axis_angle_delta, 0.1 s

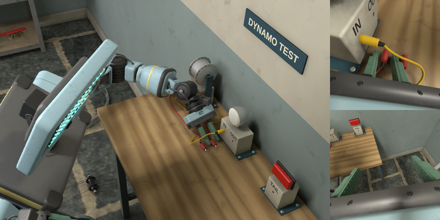R 352 -327 368, 79 24 -56, 37 -92 12, 110. L 627 323 17, 52 -60 -60, -79 -60 -9, 27. Base. Camera 551 -675 1067, -7 73 -67, 99 10 0

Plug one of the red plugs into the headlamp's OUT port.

right position: 0.0 0.0 0.0
left position: 0.0 -0.1 -0.1; gripper: 0.3
base: 0.0 0.0 0.0
